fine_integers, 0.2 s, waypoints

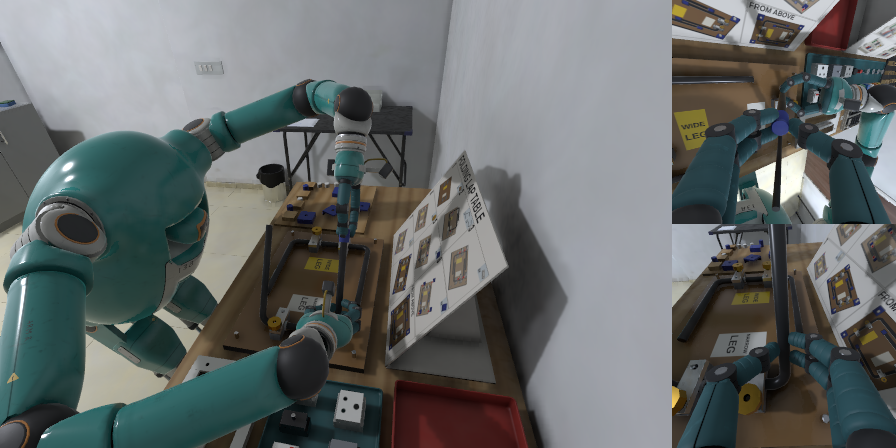R 548 -156 72, 2 87 -50, 100 -2 0, 7, tips 0 -12 145, 12 12 146, -12 12 146. L 549 -69 201, 0 -53 -85, -1 -85 53, 8, tips 0 12 144, 12 -14 146, -12 -14 146. Base. Camera 647 -591 563, -18 82 -55, 98 19 -4
54755,-15555,7175,-16021,-15708,-9301,717,0,-1231,14469,1151,1190,14626,-1152,1203,14610,54896,-6901,20077,25812,-108,20,834,0,1182,14424,1152,-1373,14586,-1152,-1352,14566,0,0,0

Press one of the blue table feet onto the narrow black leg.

54706,-15389,7432,-15960,-15708,-9335,0,0,925,13365,1152,-444,13911,-1152,-403,13894,54783,-6658,20436,25818,-126,-27,0,0,-934,13305,1152,405,13870,-1151,223,13931,7,9,4
